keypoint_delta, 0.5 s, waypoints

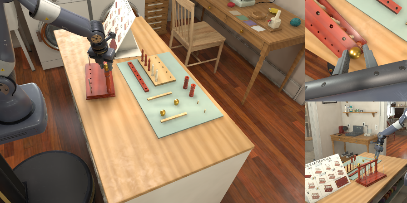R -189 708 923, 7 96 26, 96 1 -29, 33. Base. Camera 891, 3 71 70, 100 -4 0

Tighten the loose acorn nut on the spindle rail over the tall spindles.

R509494532483509437483508436 B500500500
